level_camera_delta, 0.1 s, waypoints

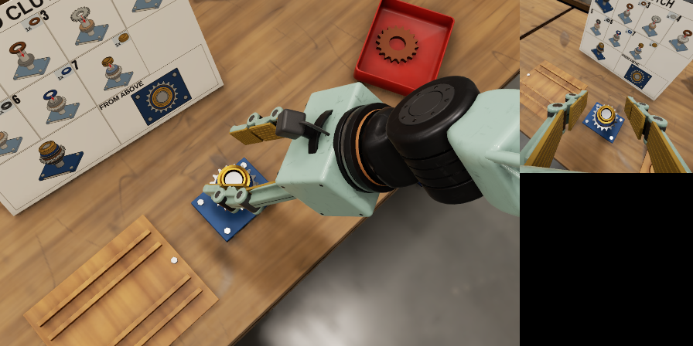R -29 732 280, -59 77 23, 37 0 93, 79. Camera 930, 1 94 34, 100 -1 0

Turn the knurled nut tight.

R501496499502499504500
